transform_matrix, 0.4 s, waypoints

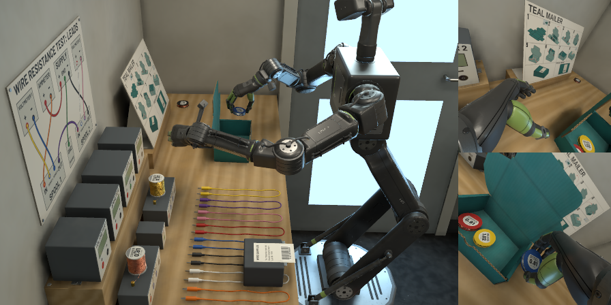R 451 -224 115, 16 -9 -98, 97 17 14, 48, tips 15 16 124, 21 78 125, 3 79 126, -13 71 122, -28 73 109. L 628 85 167, -23 -75 -62, -96 29 1, 84, tips 15 3 125, 21 -96 126, 4 -96 126, -13 -97 122, -27 -97 106. Base. Camera 449 1630 1051, 2 -85 -53, -100 -3 0
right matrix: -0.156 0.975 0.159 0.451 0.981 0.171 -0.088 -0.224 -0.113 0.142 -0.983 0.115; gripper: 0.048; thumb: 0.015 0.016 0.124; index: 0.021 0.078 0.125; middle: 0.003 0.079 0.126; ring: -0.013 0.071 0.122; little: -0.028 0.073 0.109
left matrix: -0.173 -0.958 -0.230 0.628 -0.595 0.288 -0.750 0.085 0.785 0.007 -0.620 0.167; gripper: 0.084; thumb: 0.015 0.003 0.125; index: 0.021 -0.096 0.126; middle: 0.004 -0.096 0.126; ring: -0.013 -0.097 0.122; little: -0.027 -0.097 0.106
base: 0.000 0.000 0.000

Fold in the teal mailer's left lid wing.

right matrix: -0.209 0.972 0.110 0.463 0.972 0.218 -0.087 -0.162 -0.108 0.088 -0.990 0.098; gripper: 0.033; thumb: 0.016 0.047 0.116; index: 0.021 0.060 0.122; middle: 0.004 0.065 0.122
left matrix: -0.173 -0.958 -0.229 0.628 -0.595 0.287 -0.750 0.086 0.785 0.006 -0.620 0.167; gripper: 0.083; thumb: 0.015 0.002 0.125; index: 0.022 -0.096 0.126; middle: 0.004 -0.096 0.125; little: -0.027 -0.096 0.107
